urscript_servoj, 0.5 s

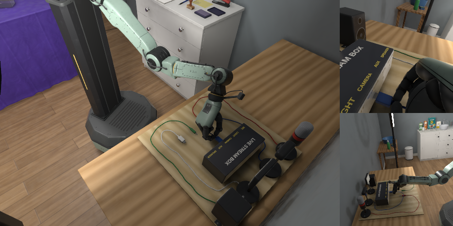R joints 9 50 58 -37 -94 106, 798 -249 798, 39 -9 -92, -40 -91 -8, 0, tips 22 44 129, 25 63 131, 8 53 77, -13 51 68. Torso joints 464. Camera 868 -797 1577, -30 57 -77, 88 47 1
servoj([0.1630, 0.8646, 1.0135, -0.6434, -1.6449, 1.8438])
rq_move(255)
set_thumb([0.022, 0.044, 0.129])
set_index([0.025, 0.063, 0.131])
set_middle([0.008, 0.053, 0.077])
set_ring([-0.013, 0.051, 0.068])
set_torso([0.464])

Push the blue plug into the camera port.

servoj([0.1675, 0.9385, 0.8724, -0.6367, -1.6072, 1.8711])
set_thumb([0.023, 0.053, 0.125])
set_index([0.027, 0.055, 0.126])
set_middle([0.008, 0.054, 0.076])
set_ring([-0.014, 0.051, 0.067])
